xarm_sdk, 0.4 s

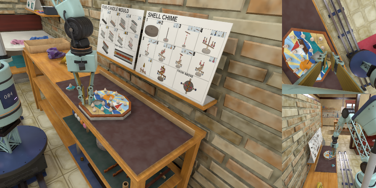R 675 -140 60, 1 1 -100, -98 -18 -1, 15. Base. Camera 975 -872 522, -4 88 -48, 99 8 7
arm.set_servo_cartesian([675.3, -140.0, 59.7, -179.6, 0.3, -79.7])
arm.set_gripper_position(74)
base.move(0.0, 0.0, 0.0)

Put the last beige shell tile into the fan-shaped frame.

arm.set_servo_cartesian([674.3, -140.2, 59.5, -179.7, 0.4, -79.7])
arm.set_gripper_position(137)
base.move(-0.1, 0.0, 0.0)
